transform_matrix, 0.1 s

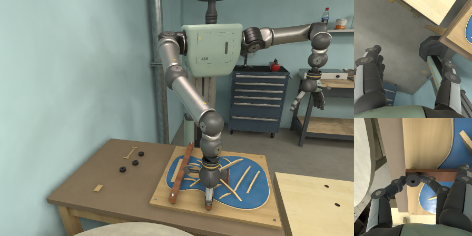R 663 -188 74, 0 0 -100, -94 33 0, 25, tips 0 -22 144, 23 95 136, 0 20 146, -23 97 134. L 371 415 276, -1 1 -100, 0 -100 -1, 126, tips 0 76 145, 23 -74 147, 0 -74 147, -23 -74 147. Base. Camera 1226 -391 670, -90 15 -41, 17 98 -3
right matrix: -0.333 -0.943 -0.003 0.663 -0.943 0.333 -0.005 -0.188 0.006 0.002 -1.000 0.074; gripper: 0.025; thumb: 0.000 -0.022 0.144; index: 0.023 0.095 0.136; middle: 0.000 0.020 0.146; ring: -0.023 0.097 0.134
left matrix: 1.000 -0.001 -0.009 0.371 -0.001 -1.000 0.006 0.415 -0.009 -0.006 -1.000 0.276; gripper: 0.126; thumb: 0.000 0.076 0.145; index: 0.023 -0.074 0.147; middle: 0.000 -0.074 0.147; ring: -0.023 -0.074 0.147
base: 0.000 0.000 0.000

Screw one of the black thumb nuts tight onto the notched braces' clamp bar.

right matrix: -0.695 -0.719 -0.007 0.663 -0.719 0.695 -0.004 -0.187 0.008 0.002 -1.000 0.075; gripper: 0.010; thumb: 0.000 0.009 0.128; index: 0.023 0.090 0.140; middle: 0.000 -0.024 0.117; ring: -0.023 0.090 0.139
left matrix: 1.000 -0.001 -0.007 0.371 -0.001 -1.000 0.006 0.415 -0.008 -0.006 -1.000 0.276
